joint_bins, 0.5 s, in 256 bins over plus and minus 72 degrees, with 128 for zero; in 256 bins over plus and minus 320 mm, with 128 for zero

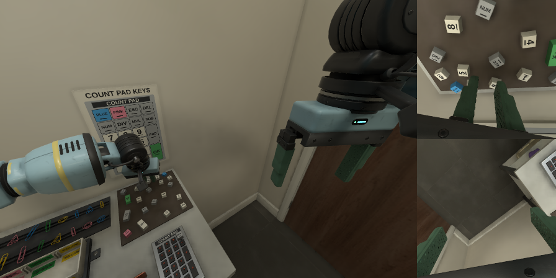R joints 143 45 -71 115 -59 113 -100, 385 -197 305, 0 0 -100, 0 100 0, 110. L joints 123 33 -97 86 -107 74 -118, 653 195 59, 36 4 -93, -10 99 1, 22. Torso joints 346. Base. Camera 225 -8 473, 87 -8 -49, -9 -100 0

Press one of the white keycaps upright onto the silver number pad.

128 128 128 128 128 128 128 255 124 126 129 110 132 119 103 51 128 128 128 128
